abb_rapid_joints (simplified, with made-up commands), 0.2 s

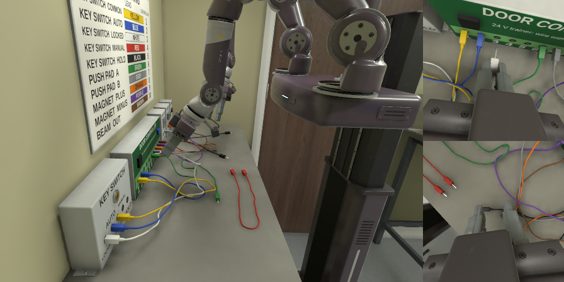R joints 15 24 33 124 -75 -23 0, 338 -179 168, 17 34 -93, 87 -50 -2, 30. L joints -26 39 39 95 32 -29 -7, 481 43 118, 57 1 -82, 0 -100 -1, 11. Torso joints 883. Base. Camera 364 727 419, -2 -93 -36, -100 1 4
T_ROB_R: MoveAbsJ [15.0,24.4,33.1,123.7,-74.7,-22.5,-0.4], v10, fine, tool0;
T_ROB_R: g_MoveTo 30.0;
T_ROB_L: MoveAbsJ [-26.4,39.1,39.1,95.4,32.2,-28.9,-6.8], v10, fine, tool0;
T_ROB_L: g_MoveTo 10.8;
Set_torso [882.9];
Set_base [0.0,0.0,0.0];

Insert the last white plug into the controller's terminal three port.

T_ROB_R: MoveAbsJ [15.0,24.5,33.0,123.7,-74.8,-22.5,-0.3], v10, fine, tool0;
T_ROB_L: MoveAbsJ [-26.2,43.6,39.4,91.4,31.2,-29.6,-5.9], v150, fine, tool0;
T_ROB_L: g_MoveTo 0.0;
Set_base [0.1,0.0,0.0];
